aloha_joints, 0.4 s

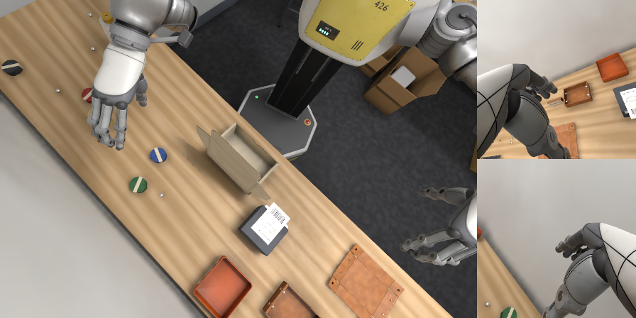R joints 55 78 -38 117 55 -64 49, 693 -353 359, 29 1 -96, 95 11 29, 104, tips 9 -10 133, 25 112 135, 6 113 135, -11 113 131. L joints 73 66 -36 120 72 -100 62, 626 250 418, 0 0 -100, -100 0 0, 104, tips 9 10 133, 25 -112 135, 7 -113 135, -11 -113 131. Torso joints 693. Base. Camera 812 -114 825, -31 0 -95, -43 89 14
[1.270, 1.143, -0.628, 2.092, 1.250, -1.750, 1.090, 1.00, 0.009, 0.010, 0.133, 0.025, -0.112, 0.135, 0.007, -0.113, 0.135, -0.011, -0.113, 0.131, 0.951, 1.364, -0.662, 2.048, 0.968, -1.123, 0.859, 1.00, 0.009, -0.010, 0.133, 0.025, 0.112, 0.135, 0.006, 0.113, 0.135, -0.011, 0.113, 0.131, 0.693, 0.000, 0.000, 0.000]

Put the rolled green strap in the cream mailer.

[1.274, 1.143, -0.626, 2.089, 1.253, -1.753, 1.088, 1.00, 0.009, 0.010, 0.133, 0.025, -0.112, 0.135, 0.007, -0.113, 0.135, -0.011, -0.113, 0.131, 1.041, 1.377, -0.736, 2.049, 1.096, -1.342, 1.003, 1.00, 0.009, -0.010, 0.133, 0.025, 0.112, 0.135, 0.007, 0.113, 0.135, -0.011, 0.113, 0.131, 0.691, 0.000, 0.000, 0.000]
